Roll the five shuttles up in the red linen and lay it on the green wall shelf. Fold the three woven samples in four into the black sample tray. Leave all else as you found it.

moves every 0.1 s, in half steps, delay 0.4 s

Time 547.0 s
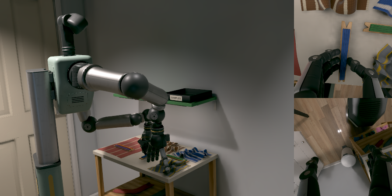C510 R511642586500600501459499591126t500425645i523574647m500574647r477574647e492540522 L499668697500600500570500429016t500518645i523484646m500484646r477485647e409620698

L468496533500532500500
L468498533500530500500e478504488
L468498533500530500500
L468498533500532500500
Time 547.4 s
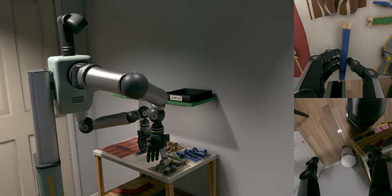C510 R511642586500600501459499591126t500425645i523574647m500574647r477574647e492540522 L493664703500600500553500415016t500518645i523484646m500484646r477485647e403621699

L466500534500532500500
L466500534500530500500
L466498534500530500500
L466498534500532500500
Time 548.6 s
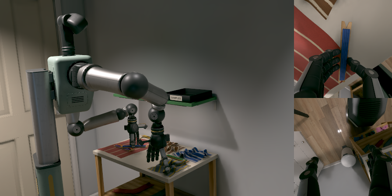C510 R511642586500600501459499591126t500425645i523574647m500574647r477574647e492540522 L472664725500600500483500401016t500518645i523484647m500484646r477485646e389623692

L465498536500532500500
L464498537500530500500
L465500539500530500500
L463506542500532500500
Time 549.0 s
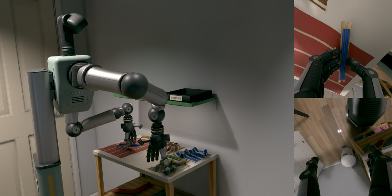C510 R511642586500600501459499591126t500425645i523574647m500574647r477574647e492540522 L465664733500600500460500408016t500518645i523484647m500484646r477485646e388623689

L461510543500530500500
L471518533500524500500
L485522516501516499500
L492522506501508499500
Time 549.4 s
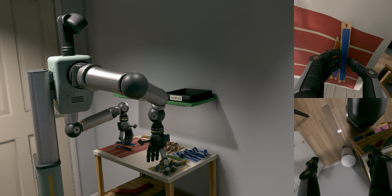C510 R511642586500600501459499591126t500425645i523574647m500574647r477574647e492540522 L457664741500600500440500420016t500518645i523484647m500484646r477485646e388622686

L496518502
L497512500
L499504501500500500500
hold
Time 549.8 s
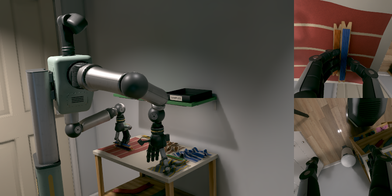C510 R511642586500600501459499591126t500425645i523574647m500574647r477574647e492540522 L452668747500600500428500431016t500518645i523484647m500484646r477485646e388622685

hold
hold
Lt500496499i500503499m500501500r500503499
Lt500499500i500501500m500501500r500501500
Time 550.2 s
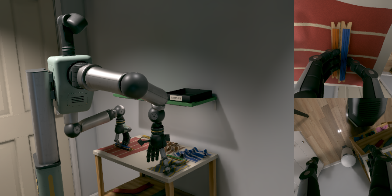C510 R511642586500600501459499591126t500425645i523574647m500574647r477574647e492540522 L452670747500600500427500431016t500518645i523484647m500484646r477485646e387622686

Lt500501500i500499500m500499500r500499500
hold
Lt500501500i500499500m500499500r500499500
Lt500501500i500499500m500498500r500499500
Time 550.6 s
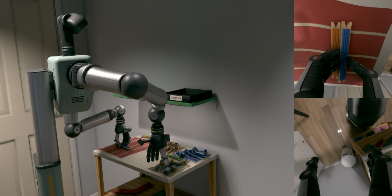C510 R511642586500600501459499591126t500425645i523574647m500574647r477574647e492540522 L452670747500600500427500431017t500518645i523484647m500484646r477485646e387622686

L497500500t500505500i500495500m500495500r500495500
Lt500507500i500493500m500494500r500492500
Lr500494500
Lt500503500
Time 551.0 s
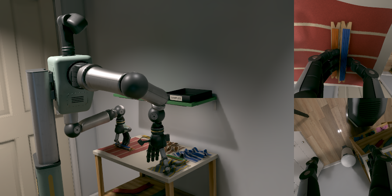C510 R511642586500600501459499591126t500425645i523574647m500574647r477574647e492540522 L452670747500600500427500431019t500520645i523483647m500483646r477483646e387622686

Li500499500
Lm500499500
hold
hold
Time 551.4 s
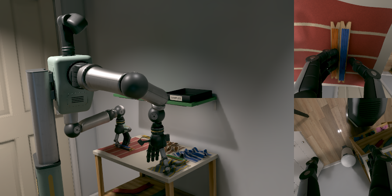C510 R511642586500600501459499591126t500425645i523574647m500574647r477574647e492540522 L452670747500600500427500431031t500526645i523477647m500477646r477477646e387622686

L497488500
L497474500
L499470501501500499500
L502470504504500496500
L511472515511502488500
L520476526515502484500
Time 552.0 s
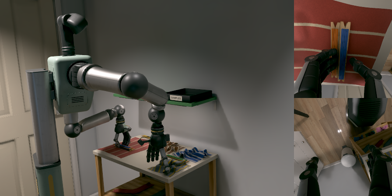C510 R511642586500600501459499591126t500425645i523574647m500574647r477574647e492540522 L452668747500600500427500431032t500526645i523476647m500476646r477476646e388622685

L527484535516502482500
L533488541517502481500
L535494539516502485500
L532498537514502488500
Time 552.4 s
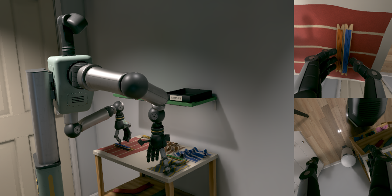C510 R511642586500600501459499591126t500425645i523574647m500574647r477574647e492540522 L455662750508599507427510432032t500526645i523476647m500476646r477476646e387622685

L530500535511504488500
L531502534509504490500
L533502535511504491500
L532504537511504491500
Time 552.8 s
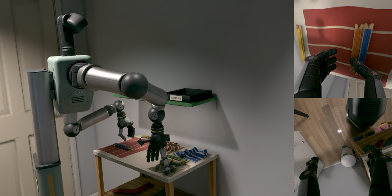C510 R511642586500600501459499591126t500425645i523574647m500574647r477574647e492540522 L463660758519596519428526436032t500526645i523476647m500476646r477476646e385623692

L533506538509504490500
L533508538509502490500
L530510532511502491500e490494550
L524510527510502492500e490494544
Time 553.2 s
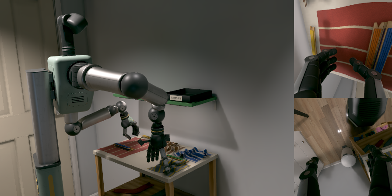C510 R511642586500600501459499591126t500425645i523574647m500574647r477574647e492540522 L471661766526593525428536441032t500526645i523476647m500476646r477476646e385623699

L517508520505502494500e497494530
L512506514503502497500
L505502507
hold
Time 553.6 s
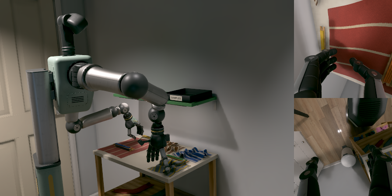C510 R511642586500600501459499591126t500425645i523574647m500574647r477574647e492540522 L478663774532589531430545445032t500526645i523476647m500476646r477476646e383622709

L497498500500500497500
hold
hold
hold
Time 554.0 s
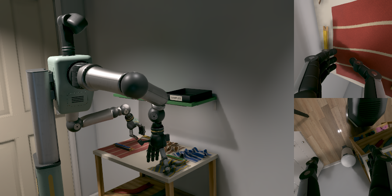C510 R511642586500600501459499591126t500425645i523574647m500574647r477574647e492540522 L480664775533589532430546446032t500526645i523476647m500476646r477476646e384621711

R499502501
R499510501e503514503 L500498500e507514498
R497520500e501524501 Le511526497
R497526500e500530500 Le514532494
R497530500e501532501 Le517534491
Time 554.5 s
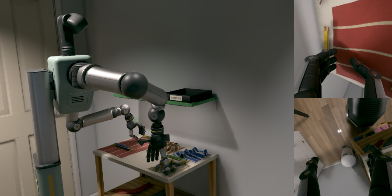C510 R511642586500600501459499591126t500425645i523574647m500574647r477574647e492540522 L480664775534588532430547446032t500526645i523476647m500476646r477476646e383621711

R497534500e501536501 Le521538489
R499534501e501538501 L497498500e521540489
R499534501e501538501 Le522538490
R497530500e501532501 Le521534492
